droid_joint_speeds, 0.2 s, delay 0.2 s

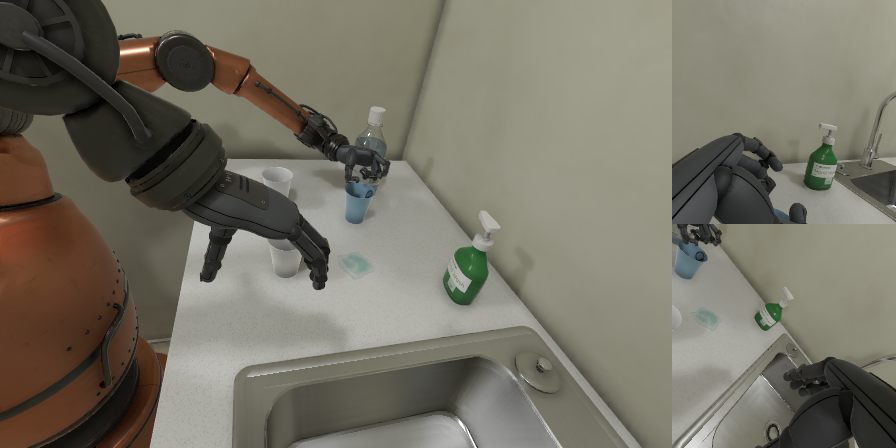R joints 1 3 0 118 -39 25 23, 461 -230 216, 0 0 -100, 100 0 0, 81, tips 13 -10 103, 18 89 104, 3 90 105, -11 90 102. L joints 6 68 -16 55 -87 -64 120, 694 98 116, -2 -94 -35, -96 11 -24, 24, tips 13 -14 91, 13 -64 91, 6 -36 62, -8 -34 55. Torso joints 141. Camera 456 -447 443, 25 75 -61, 97 -22 12

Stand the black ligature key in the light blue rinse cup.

[0.00, 0.00, 0.00, 0.00, 0.00, 0.00, 0.00, 0.00, 0.000, 0.000, 0.000, 0.000, 0.000, 0.000, 0.000, 0.000, 0.000, 0.000, 0.000, 0.000, -0.35, -0.54, -0.35, 0.45, -0.39, 0.32, 0.12, 0.71, 0.000, 0.000, 0.000, 0.000, 0.000, 0.000, 0.000, 0.000, 0.000, 0.000, 0.000, 0.000, 0.000]
